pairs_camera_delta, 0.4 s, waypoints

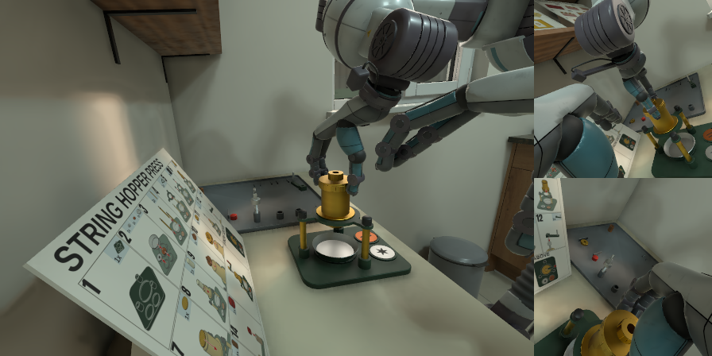R 141 5 493, 7 95 30, -47 -23 85, 63, tips 21 16 153, 34 99 155, 9 99 155. L 205 15 268, -20 76 61, 57 60 -56, 119, tips 21 14 152, 30 -130 154, 6 -130 154. Base. Camera 344, -7 -95 -30

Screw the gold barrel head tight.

R: position x=+1 y=-1 z=-1 rotation rx=-2.3 ry=-34.1 rz=-10.9 grip=+9 thumb thumb_x=+0 thumb_y=-5 thumb_z=+0 index index_x=+0 index_y=+4 index_z=+0 middle middle_x=+0 middle_y=+4 middle_z=+0 | L: position x=+0 y=+0 z=+0 thumb thumb_x=+0 thumb_y=+0 thumb_z=+0 index index_x=+0 index_y=+0 index_z=+0 middle middle_x=+0 middle_y=+0 middle_z=+0 | base forward=+0 left=+0 turn_left=+0.0
